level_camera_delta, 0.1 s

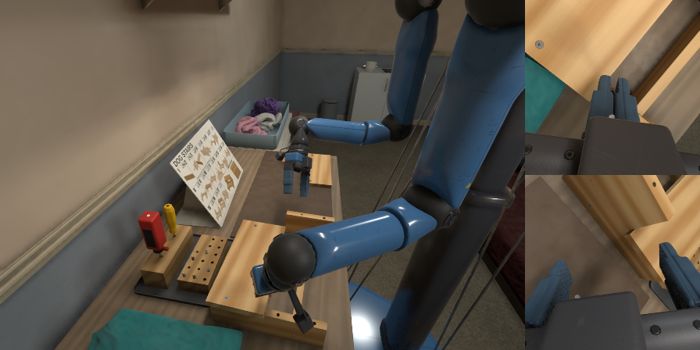R 111 505 722, -7 76 -64, -60 -55 -59, 94. L 17 522 379, -12 90 43, 96 0 27, 6. Base. Camera 681, 0 52 85, 100 0 0

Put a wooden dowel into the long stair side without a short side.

R500500500 L516518484497500499494 B500500500
